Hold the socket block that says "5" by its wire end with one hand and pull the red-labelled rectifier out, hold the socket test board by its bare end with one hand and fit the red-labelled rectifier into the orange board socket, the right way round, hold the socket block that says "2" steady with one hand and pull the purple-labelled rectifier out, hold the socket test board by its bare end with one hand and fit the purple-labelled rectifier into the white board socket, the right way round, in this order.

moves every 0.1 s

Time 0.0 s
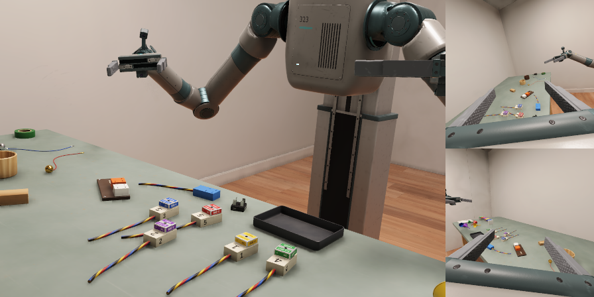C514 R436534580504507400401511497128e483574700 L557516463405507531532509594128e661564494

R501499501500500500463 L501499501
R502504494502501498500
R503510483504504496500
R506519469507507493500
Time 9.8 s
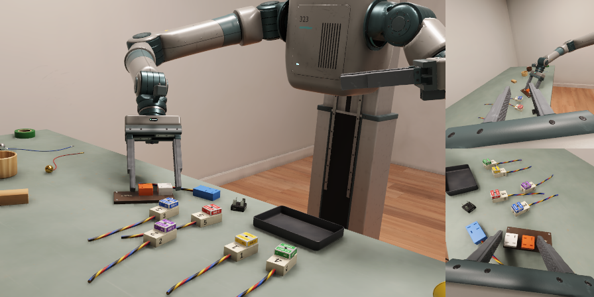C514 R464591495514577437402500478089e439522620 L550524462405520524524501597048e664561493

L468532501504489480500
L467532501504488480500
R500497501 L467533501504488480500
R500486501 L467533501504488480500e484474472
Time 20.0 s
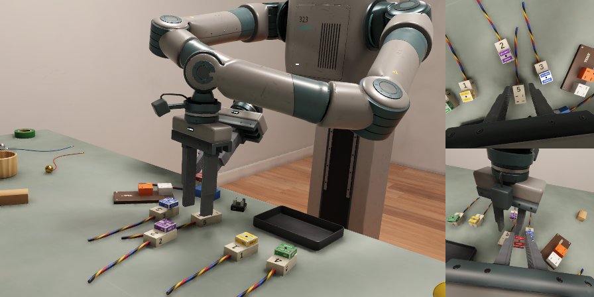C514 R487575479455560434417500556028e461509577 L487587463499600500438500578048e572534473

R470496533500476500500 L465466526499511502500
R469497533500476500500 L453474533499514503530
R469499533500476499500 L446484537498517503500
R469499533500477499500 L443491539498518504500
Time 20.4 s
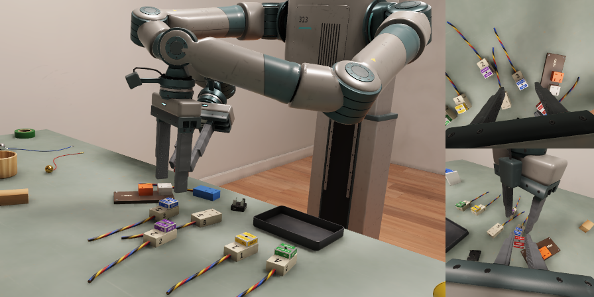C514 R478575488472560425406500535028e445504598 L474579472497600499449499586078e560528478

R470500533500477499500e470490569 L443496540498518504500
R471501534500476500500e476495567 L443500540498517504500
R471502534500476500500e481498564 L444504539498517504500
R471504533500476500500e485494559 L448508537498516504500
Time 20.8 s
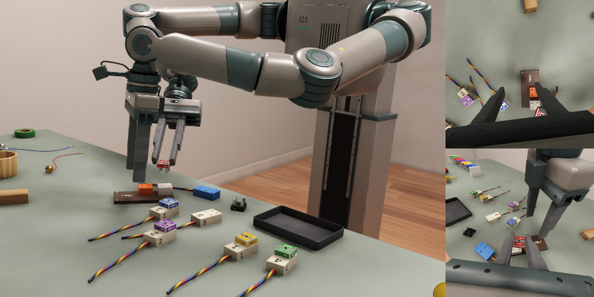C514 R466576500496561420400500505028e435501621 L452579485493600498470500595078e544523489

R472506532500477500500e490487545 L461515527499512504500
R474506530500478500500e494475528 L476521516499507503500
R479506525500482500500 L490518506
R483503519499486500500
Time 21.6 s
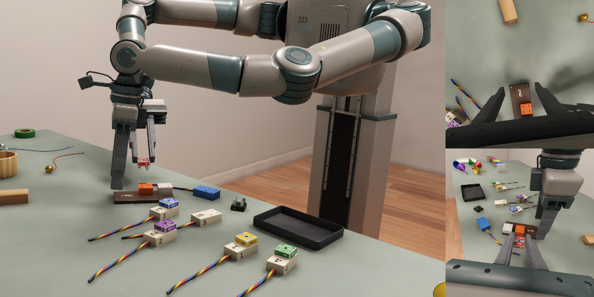C514 R455579511519560422403501476028e432489633 L443586491490599497478500598078e535523499

hold
R502499500
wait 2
R503499500 L503499500
R504499499 L503499499
hold
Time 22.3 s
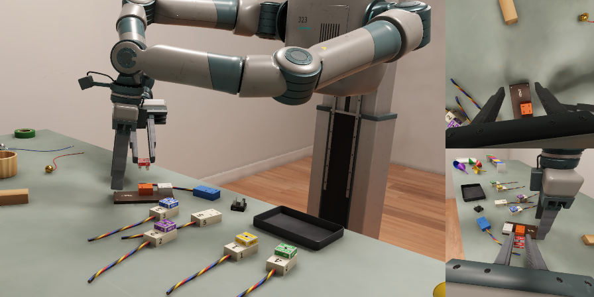C514 R455579511519560422403501476028e432489633 L443586491490599497478500598078e536524498

hold
hold
hold
L501508499
L499517499
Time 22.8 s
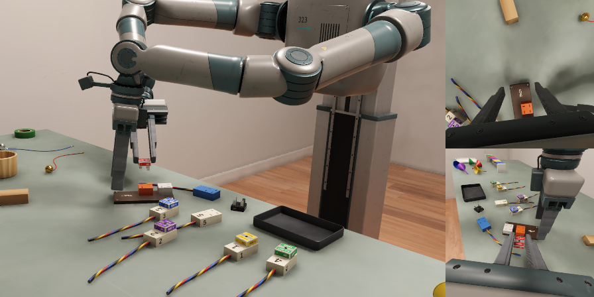C514 R455579511519560422403501476028e432489633 L443586490490599497478500598078e536524498

L498524499
L498524499500501500500
L500516500
L501508500
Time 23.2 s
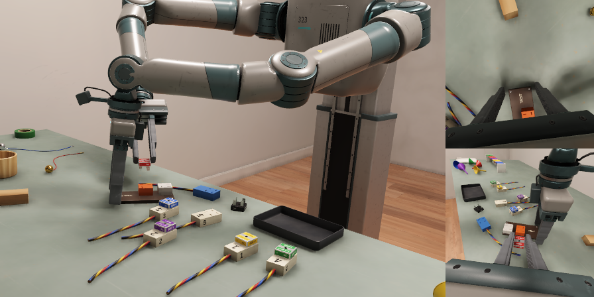C514 R455579511519560422403501476028e432489633 L442594490490599498478500598078e534526501

L502502500
hold
hold
L502499500500500500460
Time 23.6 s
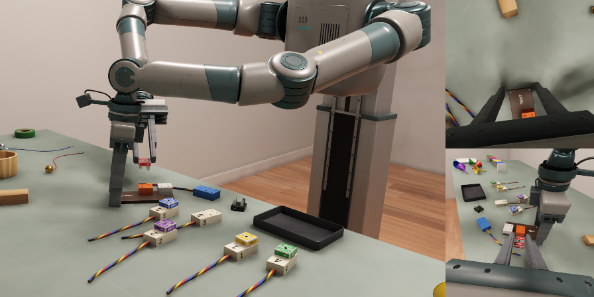C514 R455579511519560422403501476028e432489633 L442595490490599498479500598078e534526501

L502499500500500500460
L502499500500500500460
L502498500500500501490
L502498500500500501490
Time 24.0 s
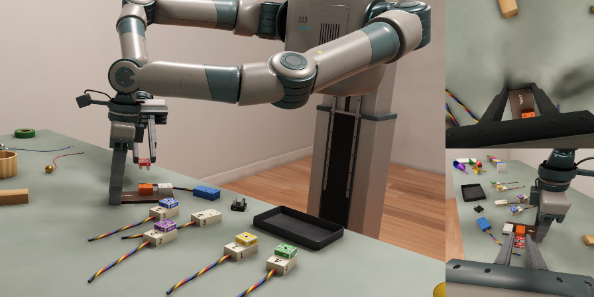C514 R455579511519560422403501476028e432489633 L442595490490599498479500598059e534526501

L502499500500500500490
L502499500
hold
hold
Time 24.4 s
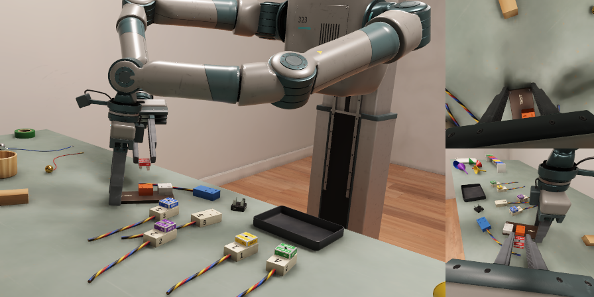C514 R455579511519560422403501476028e432489633 L442595490490599498479500598059e534526501

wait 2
R503499490
R505500479
R507501469
R508502466500501501500
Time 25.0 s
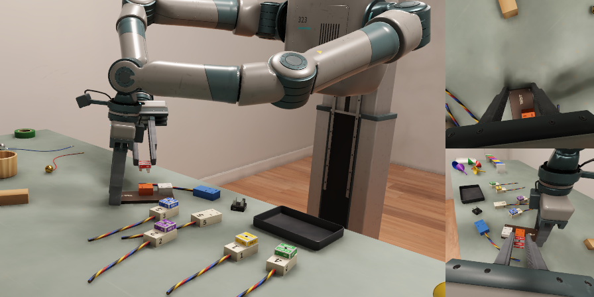C514 R456579507520560422403501476028e433489627 L442595490490599498479500598059e534526501

R507503467
R507504471
R505505479
R504506487
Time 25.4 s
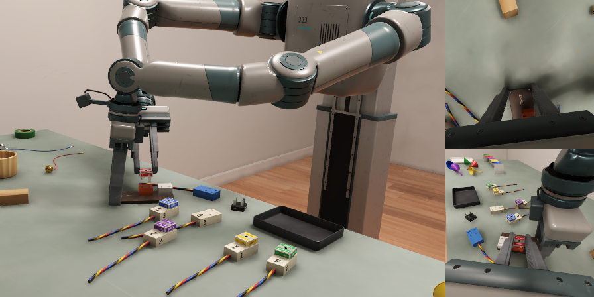C514 R458581496519560422403500477028e435492618 L442595490490599498479500598059e534526501

R502505494
hold
hold
R502499500
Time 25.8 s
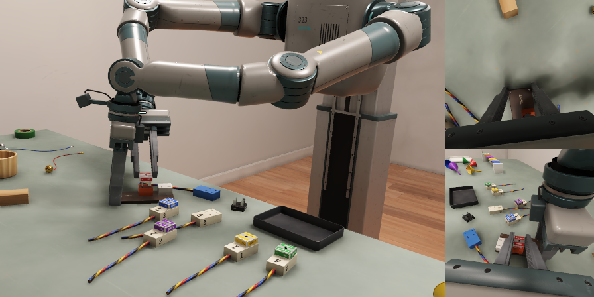C514 R459582494518560422403500477028e436493617 L442595490490599498479500598059e534526501

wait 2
R502500501
R502501501
R502503501501500500500
R502504500501500499500
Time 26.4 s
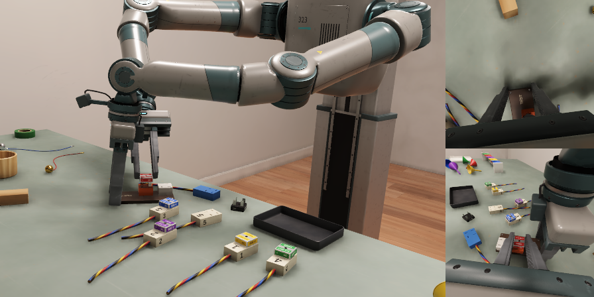C514 R459583494518560422403500477028e436494617 L442595490490599498479500598059e534526501

R501504500501500496500
R501505500501500493500
R502505500501500497500
R504504501500500505500
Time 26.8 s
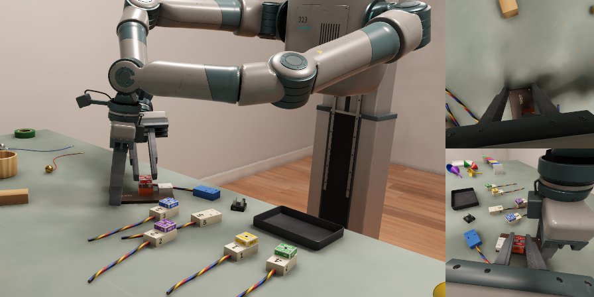C514 R458584494521560423403505477028e437491614 L442595490490599498479500598059e534526502

R505504501499500511500
R504504501498500512500
R503504501499500504500
R501504501501499496500
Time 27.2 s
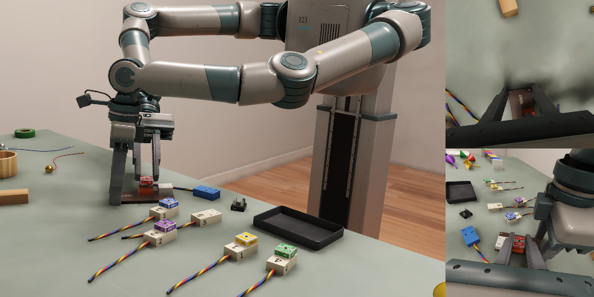C514 R459584494514560421403494478028e435501620 L442595490490599498479500598059e534526501

R501503500502499493500
R501503500
hold
hold
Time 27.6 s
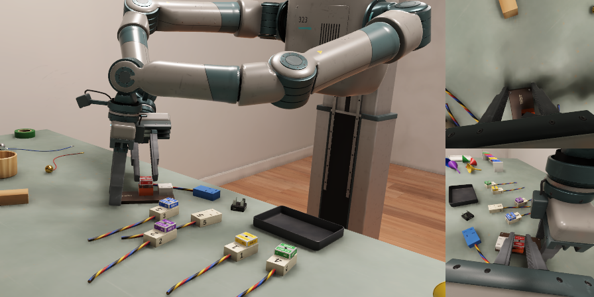C514 R459584494518560422403500477028e436496617 L442595490490599498479500598059e534526502

hold
R502501501
R502500501500500500510
R502500501500500500506
hold
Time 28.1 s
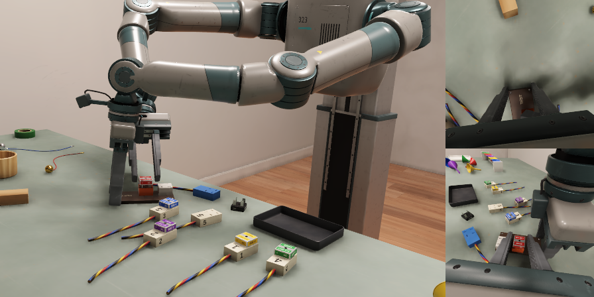C514 R459584494518560422403500477034e436496617 L442595490490599498479500598059e534526502

hold
R502497500
R501492501500501500500
R501487502500502500500
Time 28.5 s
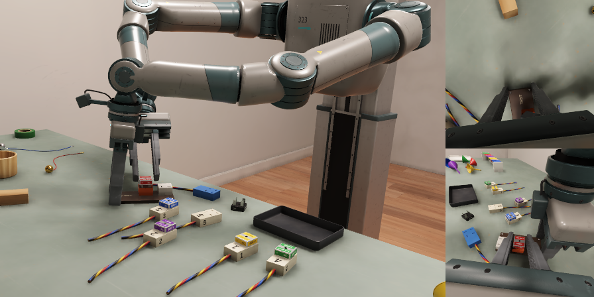C514 R459584494518560422403500477034e436495617 L442595490490599498479500598059e534526501

R501488503
hold
hold
hold
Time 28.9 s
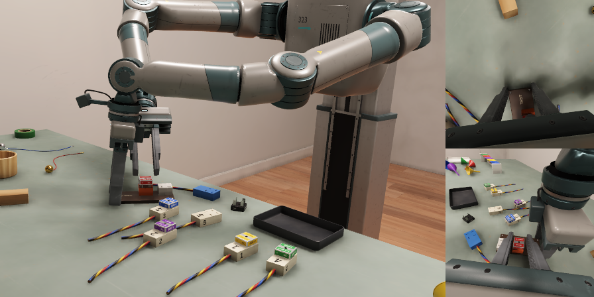C514 R459581495517560422402500479034e435494619 L442595490490599498479500598059e534526501

R502499500500500500466
hold
hold
hold
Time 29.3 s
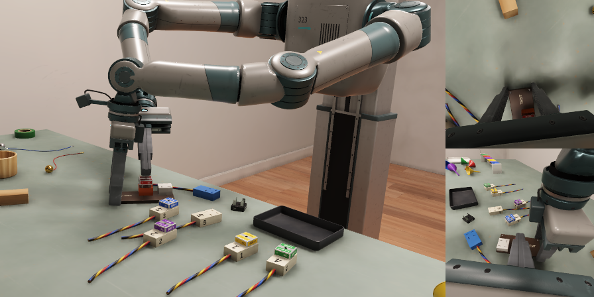C514 R459581495517560422402500479000e435494619 L442595490490599498479500598059e534526501

hold
R502502500
R502506500
R502508500
R501509501
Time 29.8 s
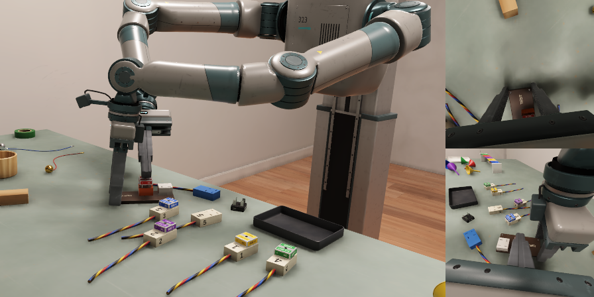C514 R459582495517560422402500479000e435496618 L442595490490599498479500598059e534526502

R501510501
R501513502
R501515502
R501517502502501501500
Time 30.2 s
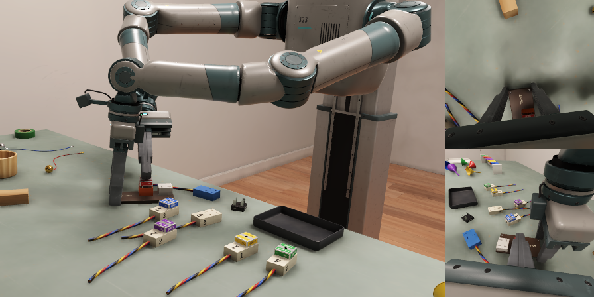C514 R459583494518558421402500478000e435498619 L442595490490599498479500598059e534526502

R501520502
R501522503
hold
R501520504
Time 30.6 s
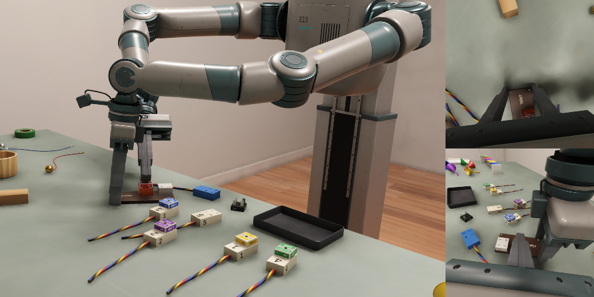C514 R459584494517558420402499479000e435502620 L442595490490599498479500598059e534526502

hold
hold
hold
hold
R502509503
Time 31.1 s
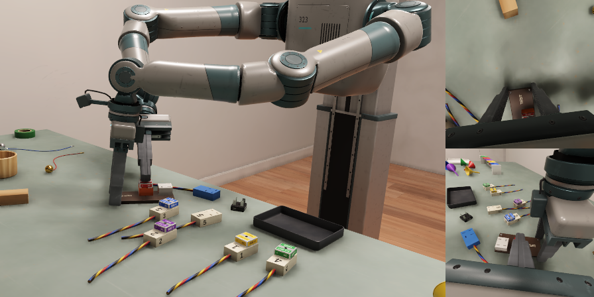C514 R459584494517557420402499479000e435502620 L442595490490599498479500598059e534526502

R502501503e502481489 L501498500500500500517
R502499503e502481489
Re503484489 L502499501
R502499501 Le498498504
